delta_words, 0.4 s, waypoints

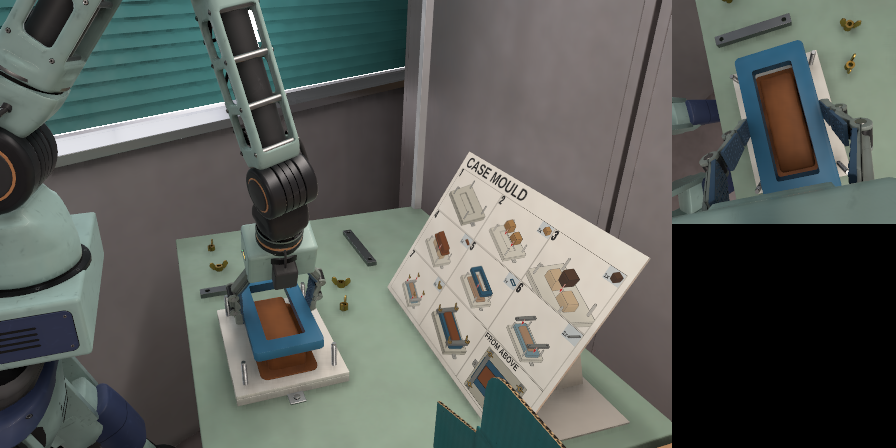R -100 489 736, -12 90 42, 95 -1 30, 103. Base. Camera 568, 0 42 91, 100 1 0

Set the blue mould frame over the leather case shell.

R down 4 near 2 tipaway 0 close 9 B500500500
